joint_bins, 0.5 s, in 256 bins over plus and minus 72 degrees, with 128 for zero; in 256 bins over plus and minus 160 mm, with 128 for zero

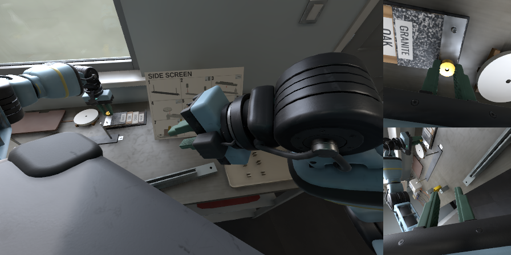R joints 91 2 -53 123 -109 86 106, 313 138 328, -1 74 -67, 0 -67 -74, 26. L joints 102 74 -98 57 -82 71 -162, 445 681 48, 1 0 -100, -58 82 0, 23. Torso joints 426. Base. Head 29 49. Camera 172 37 553, 58 31 -75, 48 -88 0

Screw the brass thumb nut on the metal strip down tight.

128 128 128 128 128 128 128 61 128 128 128 128 128 128 128 82 128 128 128 128 128 128
